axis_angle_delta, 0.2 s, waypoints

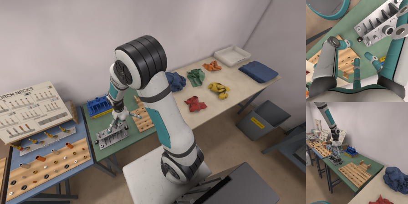R 475 125 982, 0 1 -100, 100 1 0, 46, tips 0 -31 147, 112 -36 130, 18 25 147, -18 25 147, -113 -37 129. Base. Camera 8 151 1733, 54 -30 -79, -48 -88 0

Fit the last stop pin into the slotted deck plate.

position: -2.3 -4.1 1.5; rotation: -0.70 -0.04 0.71 0.1; gripper: 5.0; thumb: 0.0 -0.1 0.0; index: 0.0 0.0 0.0; middle: 0.1 0.2 0.0; ring: -0.1 0.1 0.0; little: 0.0 0.0 0.0
base: 0.0 0.0 0.0
